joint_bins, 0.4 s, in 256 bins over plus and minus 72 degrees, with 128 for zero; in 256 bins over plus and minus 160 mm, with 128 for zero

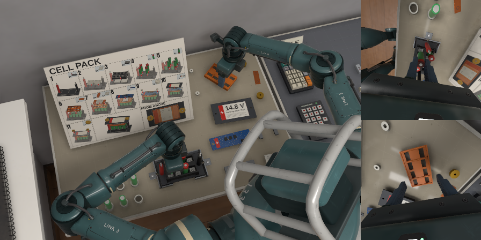R joints 79 24 -104 52 -86 70 1, 591 -220 840, 0 0 -100, 46 -89 0, 78. L joints 69 39 -85 119 72 -90 -22, 363 118 910, 0 0 -100, 98 -20 0, 17. Torso joints 435. Base. Camera -48 318 2144, 39 -21 -90, -46 -89 2

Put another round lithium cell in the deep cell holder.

128 128 128 128 128 128 128 181 122 127 124 124 121 134 126 24 128 128 128 128
